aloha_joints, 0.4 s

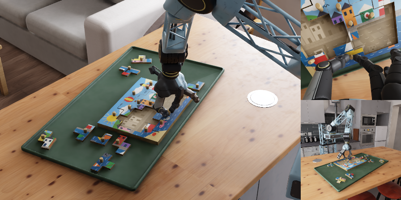R joints -13 53 -36 109 57 28 53, 686 -194 48, 10 -11 -99, -41 -91 6, 8, tips 0 -16 176, 30 116 164, 0 16 178, -30 116 164. Torso joints 725. Base. Camera 73 1161 1160, 37 -73 -58, -90 -44 -3
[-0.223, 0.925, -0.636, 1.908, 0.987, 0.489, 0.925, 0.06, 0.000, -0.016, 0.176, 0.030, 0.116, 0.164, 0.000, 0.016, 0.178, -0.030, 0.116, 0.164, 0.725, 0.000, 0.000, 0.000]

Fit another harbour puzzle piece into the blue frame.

[-0.225, 0.926, -0.639, 1.909, 0.984, 0.489, 0.928, 0.07, 0.000, -0.017, 0.176, 0.030, 0.116, 0.164, 0.000, 0.017, 0.178, -0.030, 0.116, 0.164, 0.725, 0.000, 0.000, 0.000]
